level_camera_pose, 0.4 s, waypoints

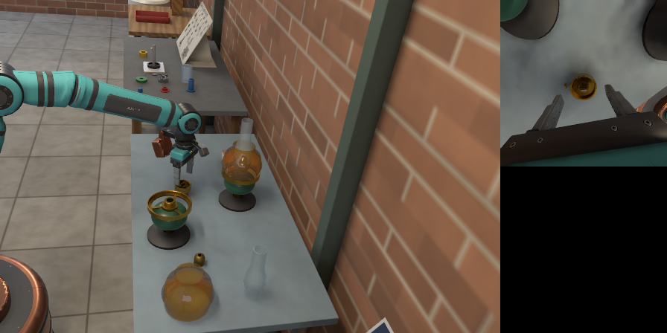R -127 919 1363, 0 100 -1, -39 -1 -92, 77. Camera 1001, 6 53 85, 99 -12 0
R468730591500600499461499408077

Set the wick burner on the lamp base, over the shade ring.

R468739591500600500462500407077
